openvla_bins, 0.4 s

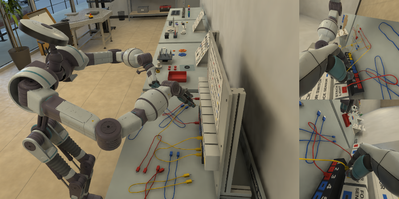R 267 26 1496, 69 65 32, 15 -56 82, 1, tips 21 43 153, 24 73 155, 9 56 79. L 85 -54 1574, 68 69 25, 14 -45 88, 9, tips 21 -37 153, 23 -78 155, 9 -54 93. Base. Camera 1830, -6 -86 -50

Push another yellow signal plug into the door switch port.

133 127 128 129 131 133 0 128 128 128 128 128 128 128 128 128 128 128 128 128 128 128 17 128 128 128 128 128 128 128 128 128 128 128 128
